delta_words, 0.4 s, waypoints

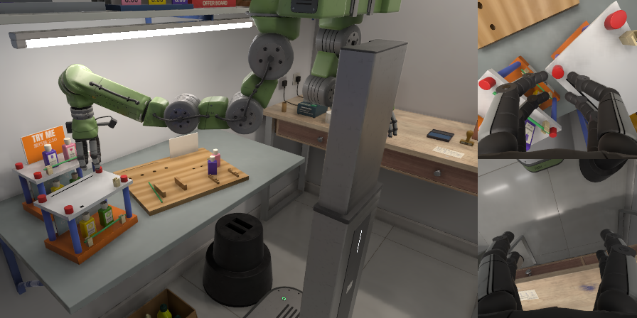R 642 551 1479, 0 100 0, -59 0 80, 126, tips 18 -74 147, 18 74 147, -18 74 147, -18 -74 147. L -444 487 958, -1 100 0, 28 0 -96, 28, tips 19 22 146, 18 -22 146, -18 -21 146, -18 21 146. Base. Camera 677, 1 44 90, 100 -2 0

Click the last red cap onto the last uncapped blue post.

R right 0m500500500r500500500 L down 2 close 9t500496500i500505500m500504501r500496500 B500500500
